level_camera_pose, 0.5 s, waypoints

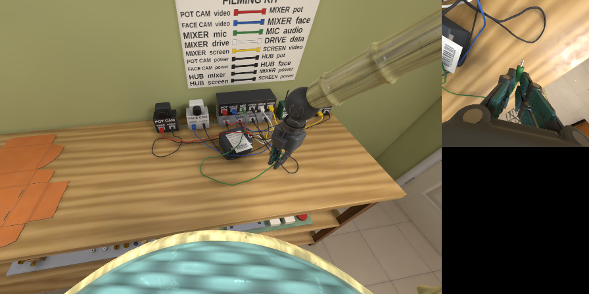R 199 504 386, -6 100 -4, 63 1 -77, 11. Base. Head 3 48. Camera 640, 0 75 67, 100 0 0
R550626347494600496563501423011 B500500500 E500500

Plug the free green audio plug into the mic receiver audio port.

R585620382497600494593500463000
